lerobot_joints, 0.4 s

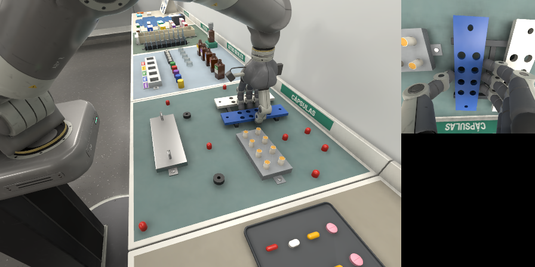R joints 38 53 61 89 -71 80 -74, 663 3 30, 0 0 -100, 12 99 0, 54, tips 0 -40 176, 30 37 178, 0 37 178, -30 37 178. Torso joints 665. Base. Camera 361 -472 407, 18 74 -65, 96 -28 -6
{"j1.pos": 38.4, "j2.pos": 52.5, "j3.pos": 60.8, "j4.pos": 89.1, "j5.pos": -71.0, "j6.pos": 80.2, "j7.pos": -73.9, "grip.pos": 36, "thumb_x.pos": 0.0, "thumb_y.pos": -40.3, "thumb_z.pos": 175.8, "index_x.pos": 30.3, "index_y.pos": 37.2, "index_z.pos": 177.7, "middle_x.pos": 0.0, "middle_y.pos": 37.2, "middle_z.pos": 177.7, "ring_x.pos": -30.3, "ring_y.pos": 37.2, "ring_z.pos": 177.7, "t1.pos": 665.0, "forward.pos": 0.0, "left.pos": 0.0, "turn_left.pos": 0.0}

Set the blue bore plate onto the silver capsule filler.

{"j1.pos": 38.5, "j2.pos": 52.4, "j3.pos": 60.9, "j4.pos": 89.0, "j5.pos": -70.9, "j6.pos": 80.4, "j7.pos": -74.0, "grip.pos": 24, "thumb_x.pos": 0.0, "thumb_y.pos": -25.0, "thumb_z.pos": 172.2, "index_x.pos": 30.3, "index_y.pos": 28.8, "index_z.pos": 176.6, "middle_x.pos": 0.0, "middle_y.pos": 29.0, "middle_z.pos": 176.6, "ring_x.pos": -30.3, "ring_y.pos": 29.1, "ring_z.pos": 176.6, "t1.pos": 665.1, "forward.pos": 0.0, "left.pos": 0.0, "turn_left.pos": 0.0}
